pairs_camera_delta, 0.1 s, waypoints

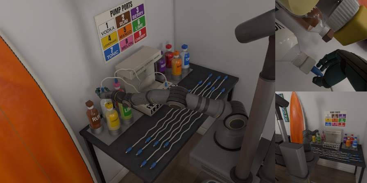R -208 -12 1388, -35 -49 80, -94 22 -27, 23, tips 9 21 104, 19 56 105, 4 56 106. Base. Camera 1072, -11 -78 -62

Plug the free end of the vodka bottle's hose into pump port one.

position x=+1 y=+1 z=+0 rotation rx=-0.2 ry=-0.1 rz=+0.1 grip=-1 thumb thumb_x=+3 thumb_y=+2 thumb_z=+0 index index_x=+0 index_y=+0 index_z=+0 middle middle_x=+1 middle_y=+1 middle_z=-1
